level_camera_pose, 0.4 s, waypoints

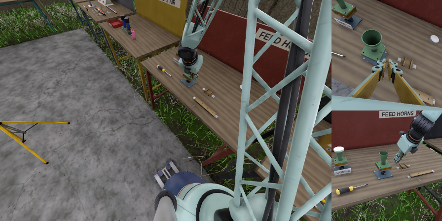R 220 576 687, 34 86 37, 81 -6 -59, 8. Camera 710, 0 84 55, 100 0 0
R555644422534586537581494441008

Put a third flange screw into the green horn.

R549644428527583548587500451000
